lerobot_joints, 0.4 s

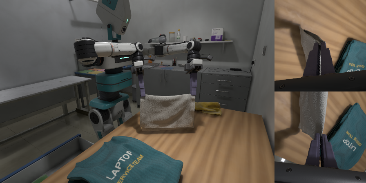R joints 104 43 -95 126 -101 103 49, 428 -218 1036, 32 -30 -90, 45 -79 42, 4. L joints 94 -10 -82 22 100 -76 -117, 653 -79 1036, 15 -40 -91, 49 -77 42, 4. Torso joints 395. Base. Camera 818 -864 1299, -52 79 -31, 84 54 -3
{"right_j1.pos": 104.0, "right_j2.pos": 42.5, "right_j3.pos": -94.8, "right_j4.pos": 125.6, "right_j5.pos": -100.6, "right_j6.pos": 102.7, "right_j7.pos": 49.0, "right_grip.pos": 3, "left_j1.pos": 93.7, "left_j2.pos": -10.1, "left_j3.pos": -82.3, "left_j4.pos": 22.3, "left_j5.pos": 100.0, "left_j6.pos": -75.8, "left_j7.pos": -117.2, "left_grip.pos": 3, "t1.pos": 394.5, "forward.pos": 0.0, "left.pos": 0.0, "turn_left.pos": 0.0}

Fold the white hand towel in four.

{"right_j1.pos": 104.0, "right_j2.pos": 42.6, "right_j3.pos": -94.8, "right_j4.pos": 125.8, "right_j5.pos": -100.7, "right_j6.pos": 102.8, "right_j7.pos": 49.4, "right_grip.pos": 0, "left_j1.pos": 93.7, "left_j2.pos": -10.9, "left_j3.pos": -82.2, "left_j4.pos": 21.2, "left_j5.pos": 99.9, "left_j6.pos": -75.7, "left_j7.pos": -117.4, "left_grip.pos": 0, "t1.pos": 394.5, "forward.pos": 0.0, "left.pos": 0.0, "turn_left.pos": 0.0}
